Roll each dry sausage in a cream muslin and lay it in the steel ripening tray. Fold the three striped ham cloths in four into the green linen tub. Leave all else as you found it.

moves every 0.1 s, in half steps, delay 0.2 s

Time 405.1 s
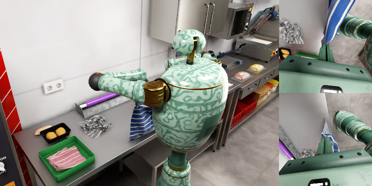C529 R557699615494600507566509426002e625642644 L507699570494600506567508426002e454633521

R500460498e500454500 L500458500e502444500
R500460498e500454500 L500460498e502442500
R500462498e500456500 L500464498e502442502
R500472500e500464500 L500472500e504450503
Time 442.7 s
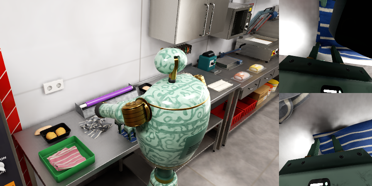C529 R481777601502600500574498567041e546695603 L500777580504600506574493567038e457684530

hold
R502508500498500498497 L500506500500500498496
R504508503 L502506500
R505506503500500498495 L504506501500500498495
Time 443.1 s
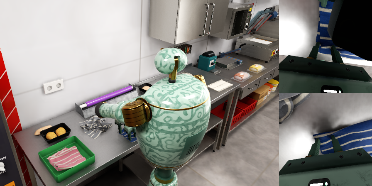C529 R481777601502600500574498567035e547695603 L500777580504600505574494567037e457684530

R507506506 L504506503500500500500
R509506506500500498494 L505506503500500500495
R509506506 L505506503
R507508506500500498496 L505504503500500498495
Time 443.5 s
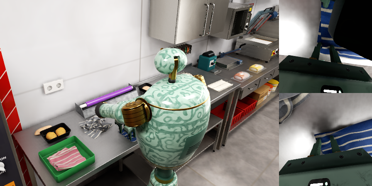C529 R481777601502600500574498567024e547695603 L500777581503600505574494567025e458684530

R507508506 L505506503
R507506506502500498494 L505506503500500498493
R509506506 L505506503500500500500
R509508508500500498495 L505506503500500500495
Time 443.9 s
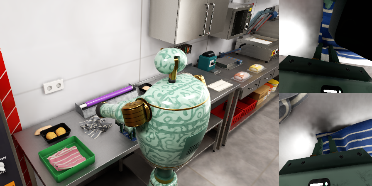C529 R482777602502600500574499567020e547695603 L501777581504600506574493567022e458685531

L505506503
R507506506500500498496 L505506503500500500494
R509506506 L505506503500500500494
R509508508 L505506503
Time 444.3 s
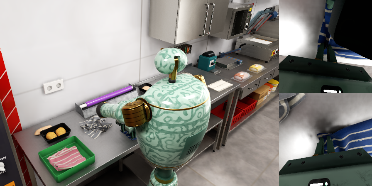C529 R483777602502600500574498567004e548695604 L502777582504600506574493567008e459685531

R509508508500500500495 L505506503
L505506503
R507506506500500498500
hold
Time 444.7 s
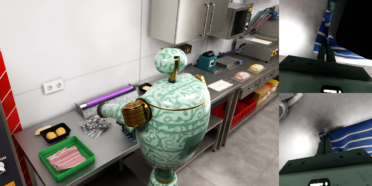C529 R484777603502600500574499567001e549695605 L502777583504600506574493567007e460685532

R504508503
hold
R504506503
hold
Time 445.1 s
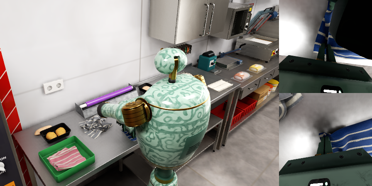C529 R484777603503600500574498567001e549695605 L503777583504600506574493567007e460685532

hold
L500500500
L502502498498500500507
L502502498
L502500498498500502508
L500496500
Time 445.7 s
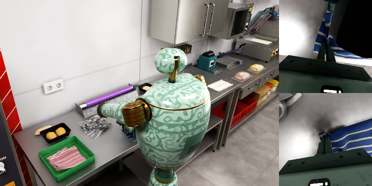C529 R484777603503600500574498567001e549695605 L502777583504600506574493567014e460685532

L500492500498500502509
L498488500498500502500
L498488498498500502507
L498490498498500502500
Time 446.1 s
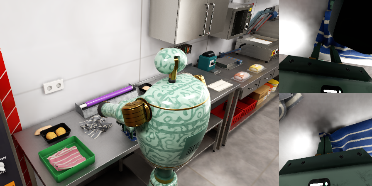C529 R484777604503600500574498567001e549695605 L503776583503600505574495567031e460684533

L498494500
hold
hold
hold
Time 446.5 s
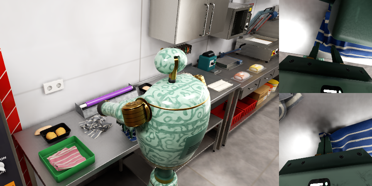C529 R484777604503600500574498567001e549695605 L502774583502600503574497567038e460683533

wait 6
L500502500
L498504500
L498506500
L498508500500502500503
L500506500500502500503
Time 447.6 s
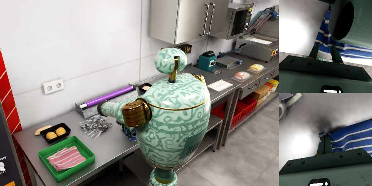C529 R484777604503600500574498567001e549695605 L502775583502600503574497567038e460683533

L500506498
hold
hold
hold
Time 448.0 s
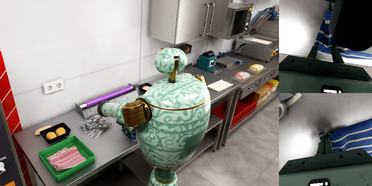C529 R484777604503600500574498567001e549695605 L502776582502600503575497566041e460684533

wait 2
L500504502
L500508502
L500508500
L500508500
L500508500500500498497
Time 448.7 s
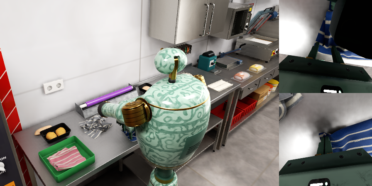C529 R484777604503600500574498567001e549695605 L502777582502600503575497566041e461685533

hold
hold
hold
L500508500500500500500
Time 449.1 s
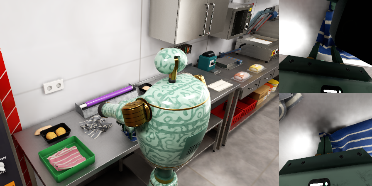C529 R484777604503600500574498567001e549695605 L502777582502600503575496566038e461685532

L500506500
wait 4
L500508500
L500508500500500500494
L502508500
L504508503500500500496
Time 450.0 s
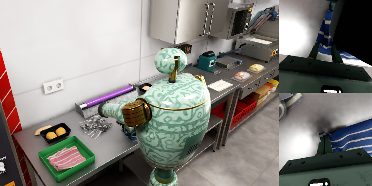C529 R484777604503600500574498567001e549695605 L502777583502600503575496566038e461685533

L504508503
L504508503500500500495
L505506503500500498500
L505508503500500498495
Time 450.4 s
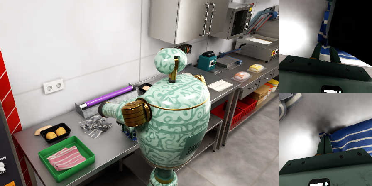C529 R484777604503600500574498567001e549695605 L503777583502600503575496566024e461685533

L505508503
L504506503500500500495
L505506503
L505508503500500498494
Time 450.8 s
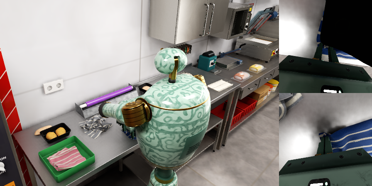C529 R484777604503600500574498567001e549695605 L503777584503600503575495566016e462686533

L505508503
L504508503502500498494
L505508503
L505508503500500500495
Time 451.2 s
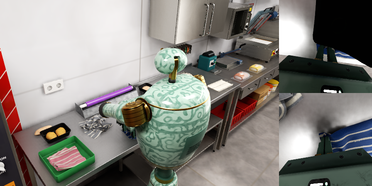C529 R484777604503600500574498567001e549695605 L504777584504600504575494566010e462686533

L505506503498500500495
L505508503
L504508501
hold
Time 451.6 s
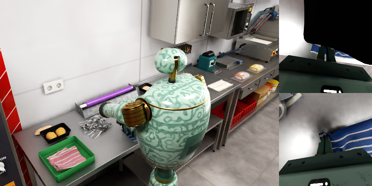C529 R484777604503600500574498567001e549695605 L505777585504600505575494566007e463686533

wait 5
L497506495497498504500
L494504491497498505500
L490504488497498505500
L490504488497500504509
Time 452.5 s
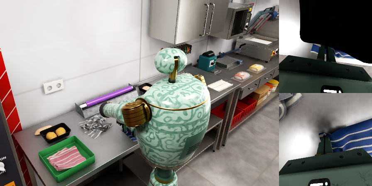C529 R484777604503600500574498567001e549695605 L505777585504600504574494567007e463686534

L491504492
L497500495500500500510
L498496498497500504500
L501492496495500505506
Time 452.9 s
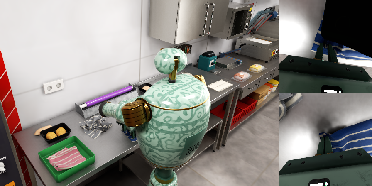C529 R484777604503600500574498567001e549695605 L503777583501600503574497567026e462685533

L506490493
L508490489498500502500
L511494486
L513498484
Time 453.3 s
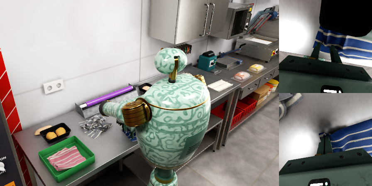C529 R484777604503600500574498567001e549695605 L504775582499600501574500567032e462684534

L511504488
L506506493
L505504497
hold
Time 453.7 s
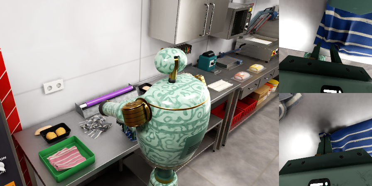C529 R484777604503600500574498567001e549695605 L506775580499600501574500567032e462684534

hold
hold
L498500498502500502500
L496502497504500503503
L495504497504500503500
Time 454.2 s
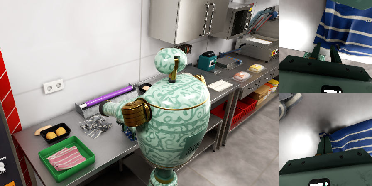C529 R484777604503600500574498567001e549695605 L506776579499600501574500567032e462684534

L495504497504500503500
hold
hold
hold
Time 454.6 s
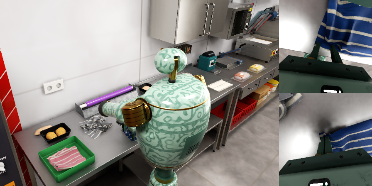C529 R484777604503600500574498567001e549695605 L505776578497600504574500567035e462684534

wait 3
L500504500
L500506500
L500508500
L500508500
L500508500500500500497
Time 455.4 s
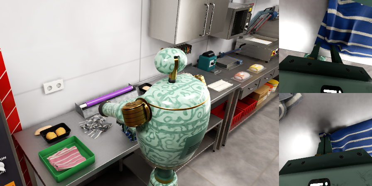C529 R484777604503600500574498567001e549695605 L505777578497600504574500567035e462685534

L500508500500500500496
hold
L498506500500500500503
hold
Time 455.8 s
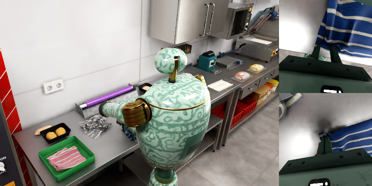C529 R484777604503600500574498567001e549695605 L506777579497600504574500567031e462685534

L498506500500500500494
hold
hold
hold
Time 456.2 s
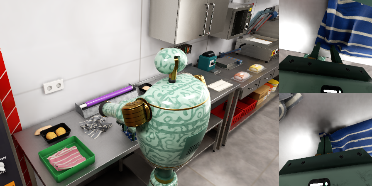C529 R484777604503600500574498567001e549695605 L506777579497600504574500567028e462685534

L500508500500500500496
L500506500
hold
hold
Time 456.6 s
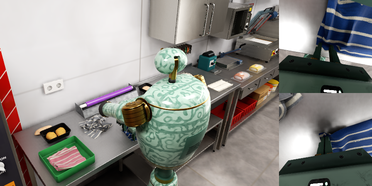C529 R484777604503600500574498567001e549695605 L506777579497600504574500567024e462685534

L500506500500500500495
hold
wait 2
L500508500500500500495
hold
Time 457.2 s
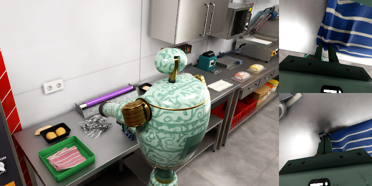C529 R484777604503600500574498567001e549695605 L506777579497600504574500567020e462685534

L500506498
hold
L500506500500500502495
hold
L498508498500500500500
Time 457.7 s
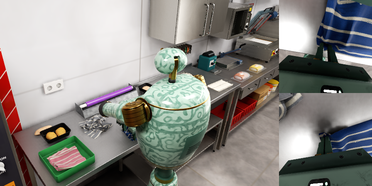C529 R484777604503600500574498567001e549695605 L506777579497600504574500567010e462685534

hold
L500506500500500500497
hold
hold
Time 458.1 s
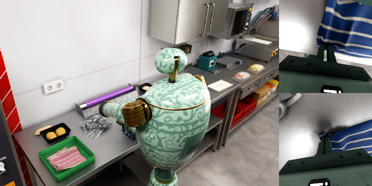C529 R484777604503600500574498567001e549695605 L506777579497600504574500567006e462685534

L498508498
hold
L498506498
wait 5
L498508498
hold
hold
hold
L498506498
hold
hold
hold
L498508500
hold
L498506498
hold
hold
L498508498
hold
hold
L498506498
hold
hold
hold
hold
L500508498
hold
hold
L498506498
hold
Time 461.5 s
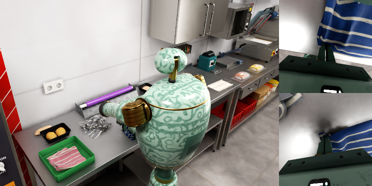C529 R484777604503600500574498567001e549695605 L506777579496600505574500567005e462685534

hold
hold
L498508498
hold
hold
hold
L498506498
hold
hold
hold
L498508498
hold
hold
L498506498
hold
hold
hold
L498508498
hold
hold
L498506498
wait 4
L500500500498500500500
L500502498495500497500
L500502498495500497495
L500500498
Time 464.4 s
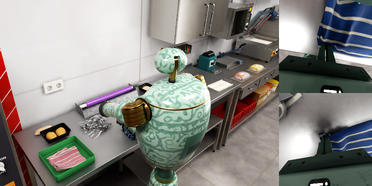C529 R484777604503600500574498567001e549695605 L506777579496600504574500567005e462685534

L500500500500500500500
L500500500
hold
L498500500500500500516
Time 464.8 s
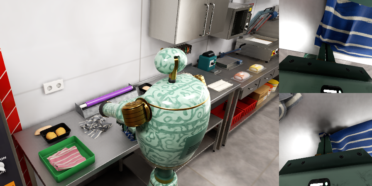C529 R484777604503600500574498567001e549695605 L506777579498600502574500567000e462685534

L498498500
L498494500500500500528
L498492500
L498490502500500500508
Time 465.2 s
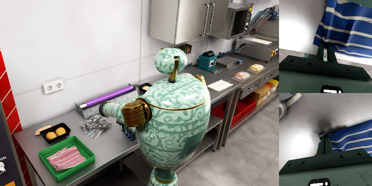C529 R484777604503600500574498567001e549695605 L506777579498600502574500567016e462685534

L495490505499500496500
L492492509498500491500
L489496512
L487500514
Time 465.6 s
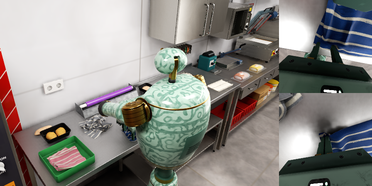C529 R484777604503600500574498567001e549695605 L505775579499600502574500567036e461684533

L489502514
L492504511
L495502505
hold
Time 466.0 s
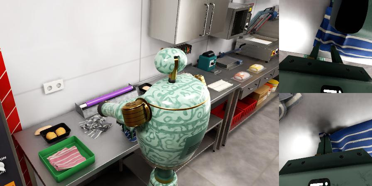C529 R484777604503600500574498567001e549695605 L503775582502600501574498567036e461684533

hold
hold
L498502500502500502500
L498502502505500503500
L498502502507500506500
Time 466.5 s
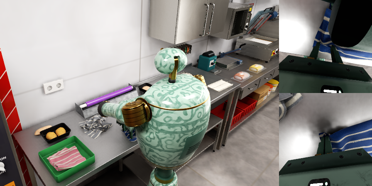C529 R484777604503600500574498567001e549695605 L502775582502600501574498567036e461684533

L498502502507500508500
L497502504505500507500
L497502504505500507500
L498502502507500508500
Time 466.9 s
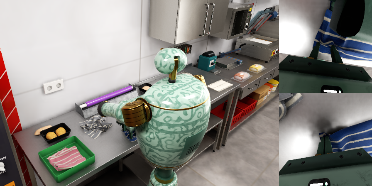C529 R484777604503600500574498567001e549695605 L502776582498600505574498567036e461684533

L498502502505500507500
hold
hold
hold
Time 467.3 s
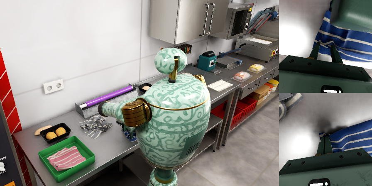C529 R484777604503600500574498567001e549695605 L501776583493599509574499567036e461684533

hold
L500502500
L500504500
L500506500
L500508500
L500508500
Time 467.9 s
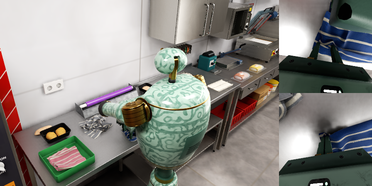C529 R484777604503600500574498567001e549695605 L501776583492599509574500567036e462684534

L500508500
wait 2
L500506500
L500506500502500500494
hold
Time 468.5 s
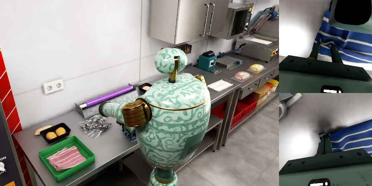C529 R484777604503600500574498567001e549695605 L501777583492599509575500567036e462685534

hold
hold
L500506500500500500494
hold
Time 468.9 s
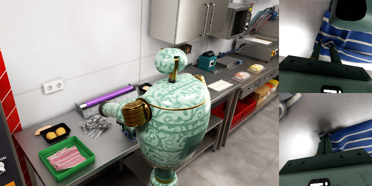C529 R484777604503600500574498567001e549695605 L501777583492599510575500567030e462685533

L500506500500500500495
hold
L500508500498500500495
L502506500
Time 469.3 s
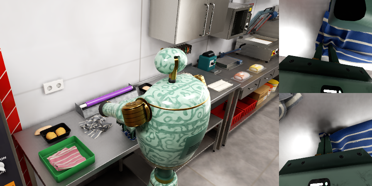C529 R484777604503600500574498567001e549695605 L501777583492599510575500567020e462685534

L502506500500498500494
hold
L500508500500500500495
hold
